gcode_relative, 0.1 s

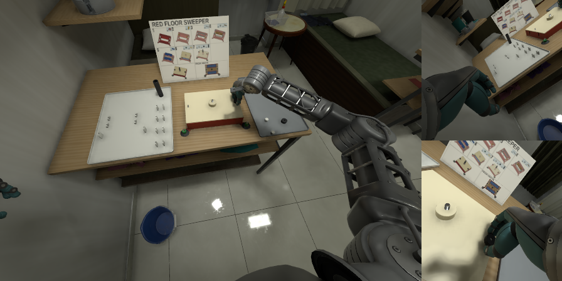R 640 -366 916, -1 0 -100, 96 -27 -1, 33, tips 15 23 124, 24 71 125, 6 71 125, -10 41 65. L 450 408 1080, 1 1 -100, -95 30 -1, 28, tips 15 -25 125, 24 -69 126, 7 -69 126, -10 -40 66. Base. Head -25 61. Camera 219 -27 1445, 43 -20 -88, -42 -91 0

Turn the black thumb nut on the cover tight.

T1 G91 G1 X0.1 Y-0.2 Z0.7 A0.5 B0.0 C9.1 S32.4
T1 M100 (thumb) 0.3 -2.1 -0.2
T2 G91 G1 X0.0 Y0.0 Z0.0 A0.0 B0.0 C0.0 S28.6
